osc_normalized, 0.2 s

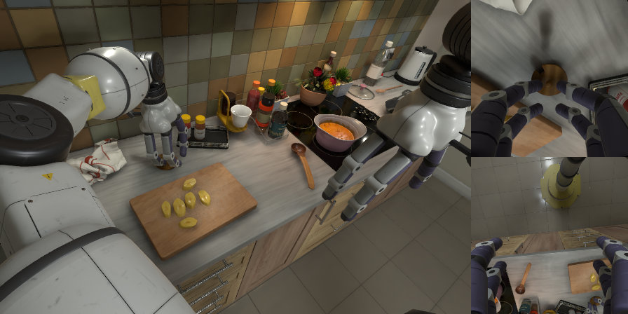R 467 0 1216, 0 0 -100, -36 93 0, 202, tips 29 -117 235, 29 116 235, -29 116 235, -29 -116 235. L 847 479 945, -6 -21 -98, 95 -30 1, 29, tips 29 27 235, 29 -28 235, -29 -27 234, -29 27 235. Camera 113 430 1637, 72 -18 -68, -12 -98 13

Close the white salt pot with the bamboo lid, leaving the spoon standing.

[0.000, 0.000, 0.000, 0.000, 0.000, 0.000, -1.00, 0.000, 0.000, 0.000, 0.000, 0.000, 0.000, 0.000, 0.000, 0.000, 0.000, 0.000, 0.000, 0.005, 0.008, 0.027, -0.121, 0.003, 0.013, 0.72, 0.000, 0.000, 0.000, 0.000, 0.000, 0.000, 0.000, 0.000, 0.000, 0.000, 0.000, 0.000]
